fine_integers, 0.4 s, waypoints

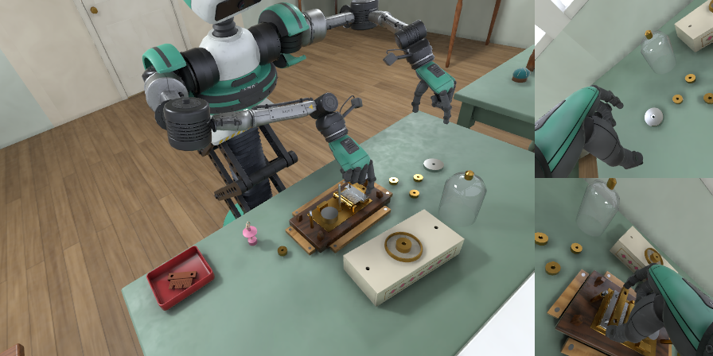R 518 58 77, 0 -1 -100, 100 0 0, 46, tips 15 5 125, 15 87 126, 6 46 63, -10 43 56, -22 42 51. L 519 347 152, 1 0 -100, -100 -1 -1, 54, tips 14 1 124, 15 -94 125, 6 -43 74, -10 -40 66, -21 -39 60. Base. Camera 966 -426 674, -68 35 -64, 56 81 -16
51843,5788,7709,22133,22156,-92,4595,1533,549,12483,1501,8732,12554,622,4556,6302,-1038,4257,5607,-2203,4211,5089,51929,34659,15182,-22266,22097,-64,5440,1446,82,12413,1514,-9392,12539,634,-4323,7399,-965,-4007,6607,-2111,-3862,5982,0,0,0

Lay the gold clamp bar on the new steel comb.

51943,5855,7020,21945,22205,-161,3102,1637,1949,12471,1623,7421,12485,624,4476,6366,-1059,4277,5596,-2149,4170,5104,51928,34659,15173,-22267,22097,-62,5461,1449,119,12406,1519,-9397,12537,635,-4324,7410,-968,-4004,6596,-2087,-3854,5986,1,-8,-2
